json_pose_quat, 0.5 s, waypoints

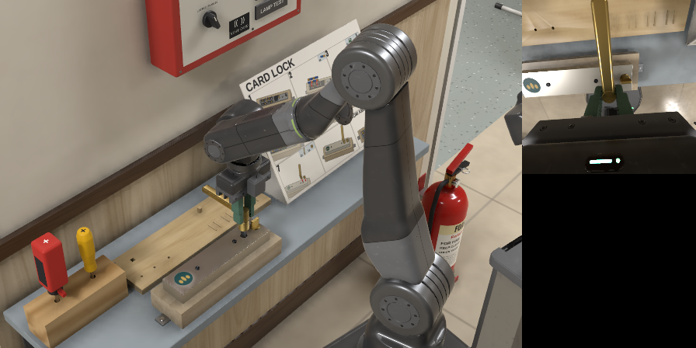R 444 87 131, 0 0 -100, 18 -98 0, 21. Base. Camera -528 785 1204, 62 -47 -63, -60 -80 1
{"arm": {"position": [0.444, 0.087, 0.131], "rotation": [0.002, -0.996, -0.090, 0.000], "gripper": 0.021}, "base": [0.000, 0.000, 0.000]}

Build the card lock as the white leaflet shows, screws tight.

{"arm": {"position": [0.444, 0.088, 0.120], "rotation": [0.002, -0.996, -0.090, -0.001], "gripper": 0.000}}
